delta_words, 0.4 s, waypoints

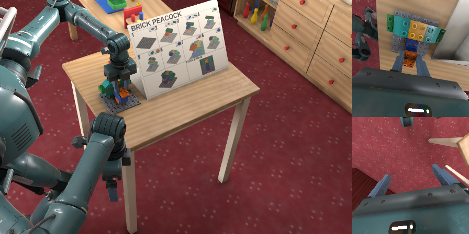R -114 864 564, 0 100 0, -6 0 100, 110. L -150 993 1051, 0 100 0, 84 0 54, 31. Base. Camera 1077, 4 74 68, 100 -6 0

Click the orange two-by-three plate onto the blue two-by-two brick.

L left 1 down 13 away 1 close 30 B500500500
